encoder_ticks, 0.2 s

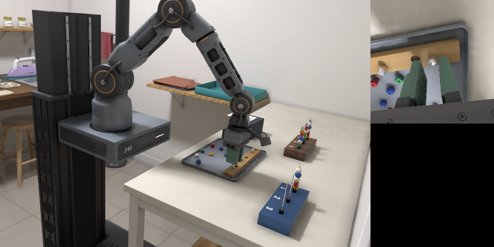R joints -17 36 108 0 37 17, 481 129 56, -1 0 -100, -1 -100 0, 20. Torso joints 495. Base. Camera 829 -760 477, -50 81 -32, 84 54 8
1855,2454,3272,2051,2469,2242,20,495,0,0,2048

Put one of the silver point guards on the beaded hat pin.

1855,2471,3270,2051,2456,2242,20,495,0,0,2048
